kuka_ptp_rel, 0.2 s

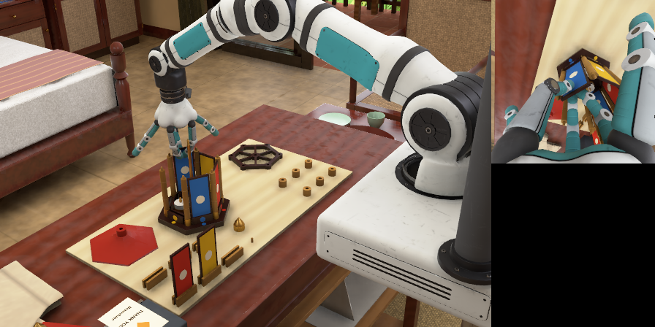R joints 7 66 55 -4 59 -156, 745 -97 168, 1 -6 -100, -87 49 -3, 4, tips 0 -11 147, 106 -35 135, 7 8 147, -6 7 148, -108 -36 133. Torso joints 759. Base. Camera -240 844 875, 56 -68 -49, -78 -62 -4

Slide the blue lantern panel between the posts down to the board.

PTP_REL {A1 -0.03, A2 0.46, A3 -0.23, A4 -0.01, A5 -0.23, A6 0.05}
GRIP(0.0)
